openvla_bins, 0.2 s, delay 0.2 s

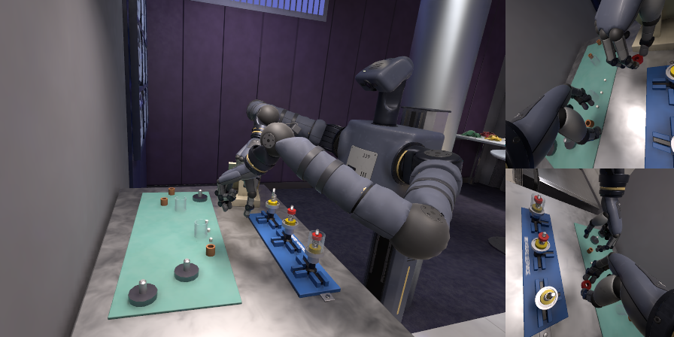R 2 48 885, -8 96 27, -42 21 -88, 15, tips 15 31 124, 24 60 125, 6 62 125, -10 41 60, -21 40 55. L -40 101 749, -7 96 27, 84 20 -51, 44, tips 15 -17 124, 24 -76 125, 6 -76 125, -10 -40 66, -22 -39 59. Base. Camera 1281, 8 -96 -27

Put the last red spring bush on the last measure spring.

142 128 132 128 121 126 35 128 127 129 128 128 128 128 128 128 128 128 129 128 128 129 101 135 144 128 128 128 118 128 128 128 128 128 128 128 128 128 128 128 128 128 128 128 128 128 128
